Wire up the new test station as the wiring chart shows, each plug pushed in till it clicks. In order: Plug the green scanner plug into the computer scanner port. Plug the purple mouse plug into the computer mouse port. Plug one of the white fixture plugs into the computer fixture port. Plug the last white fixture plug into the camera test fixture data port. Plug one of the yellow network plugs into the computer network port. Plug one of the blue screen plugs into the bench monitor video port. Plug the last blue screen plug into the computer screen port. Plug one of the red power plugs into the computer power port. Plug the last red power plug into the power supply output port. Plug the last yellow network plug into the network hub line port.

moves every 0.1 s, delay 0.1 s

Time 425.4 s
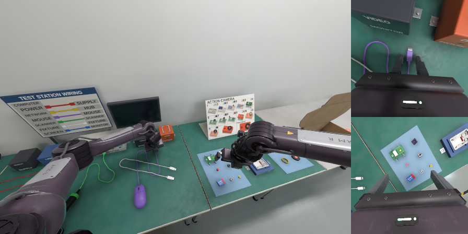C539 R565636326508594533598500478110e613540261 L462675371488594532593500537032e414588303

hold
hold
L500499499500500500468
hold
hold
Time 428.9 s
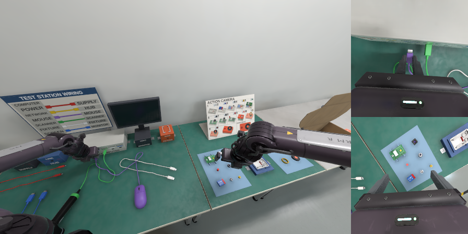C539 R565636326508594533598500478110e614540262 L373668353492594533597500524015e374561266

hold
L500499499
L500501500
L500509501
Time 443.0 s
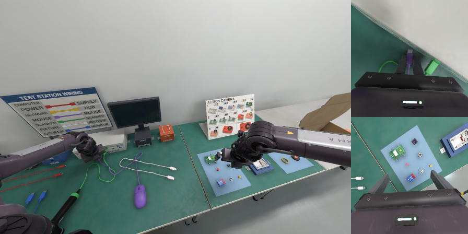C539 R565636326508594534598500478110e614540262 L372676356477594525574500567016e379571275

L501499499501500501492
L501499499501500500492
L500499499500500500493
L500499499500500500493
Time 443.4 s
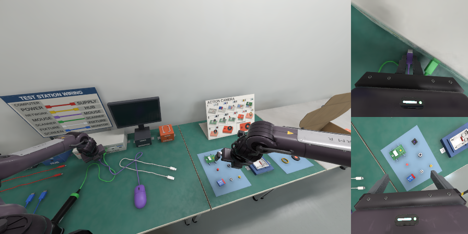C539 R565636326508594533598500478110e614540262 L372676356477594526574500567015e379571275

hold
hold
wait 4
L501496497500505500500
L501493495500511500500
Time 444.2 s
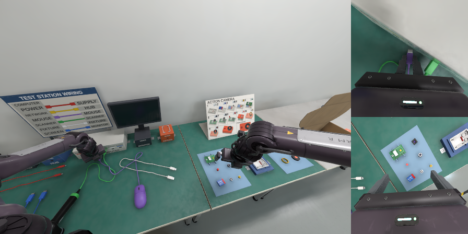C539 R565636326508594533598500478110e614540262 L372676356478594526576500565015e378570274

L502489493500516500500
L502486493500520500500
L502485495500522500500
L501486496500521500500
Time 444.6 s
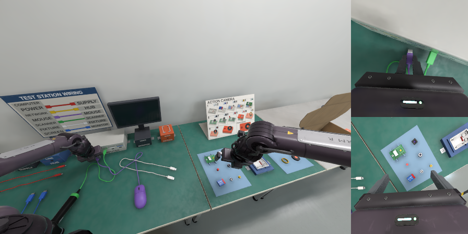C539 R565636326508594534598500478110e614540262 L373671354486594531591500541015e375564269

L501488497500516500500
L501492498500510499500
L501495499500505500500
hold
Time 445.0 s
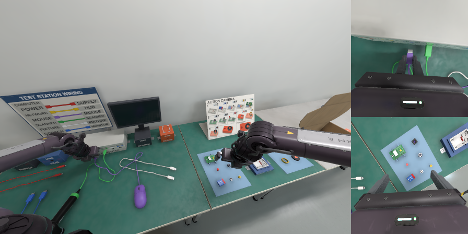C539 R565636326508594533598500478110e614540262 L373668353492594533597500525015e374561266

hold
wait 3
L499499502
L497499506500500499500
L497498507
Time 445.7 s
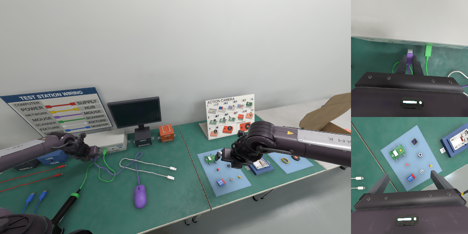C539 R565636326508594534598500478110e614540262 L372668354492594533597500524015e374562267

L498498507
L499499506
L499499506
L498498509
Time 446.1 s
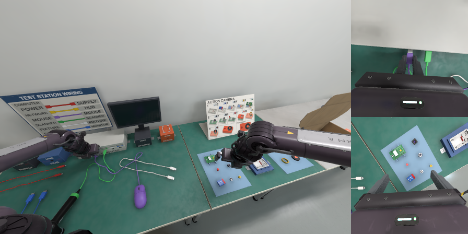C539 R565636326508594534598500478110e614540262 L372668357493594532597499524015e375564269

L497498512
L497499512
hold
hold
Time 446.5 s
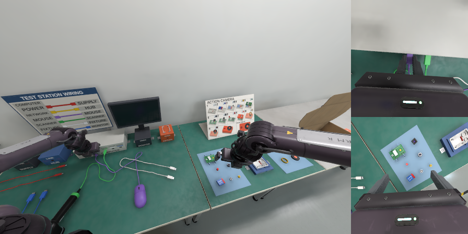C539 R565636327508594534598500478110e613540263 L371668360493595531597499524015e376566273

hold
L500499501
L501499497
L501498496
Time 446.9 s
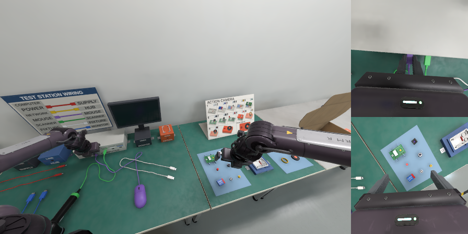C539 R565636326508594533598500478110e613540262 L371668359492594533597499525015e376565271

hold
hold
hold
hold
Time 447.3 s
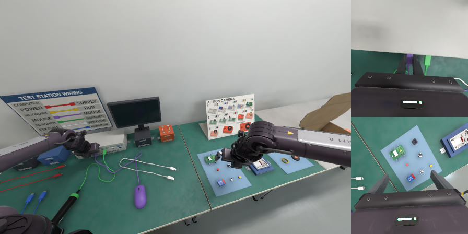C539 R565636326508594533597500478110e614540261 L371668358492594533597499525015e376565269

L501498497500500500517
hold
hold
hold
hold
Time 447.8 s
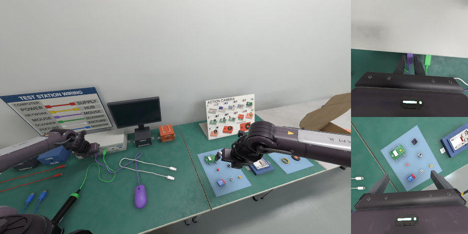C539 R565636326508594534598500478110e614540262 L371667358492594533597499525032e375564269

hold
hold
hold
hold
